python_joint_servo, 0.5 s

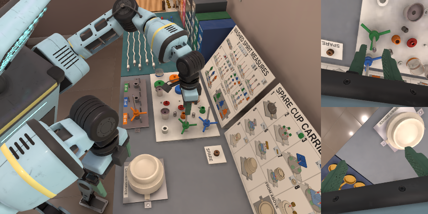R joints 141 14 -91 85 -69 96 -108, 497 -22 237, 0 0 -100, 0 100 0, 110. L joints -23 137 39 85 121 -73 55, 564 358 133, -1 0 -100, -49 87 1, 30. Torso joints 377. Base. Camera 737 -219 755, -31 63 -71, 91 41 -4
right.servo_j([2.459, 0.243, -1.581, 1.485, -1.211, 1.680, -1.882])
right.gripper.move(0.110)
left.servo_j([-0.396, 2.399, 0.687, 1.490, 2.105, -1.269, 0.959])
left.gripper.move(0.030)
torso.move(0.377)
base.move(0.000, 0.000, 0.000)

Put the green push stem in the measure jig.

left.servo_j([-0.461, 2.399, 0.670, 1.506, 2.073, -1.187, 0.975])
